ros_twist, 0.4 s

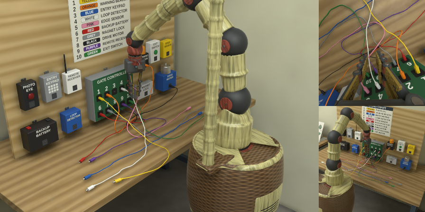R 593 96 956, 8 -1 -100, 27 96 1, 23. Base. Camera -887 1088 1733, 71 -55 -43, -61 -79 0

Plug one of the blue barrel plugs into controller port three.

twist: {linear: {x: -0.058, y: -0.203, z: -0.038}, angular: {x: -0.01, y: 0.00, z: -0.69}}
gripper: {position: 0.023}
cmd_vel: {linear: {x: 0.000, y: 0.000}, angular: {z: 0.000}}
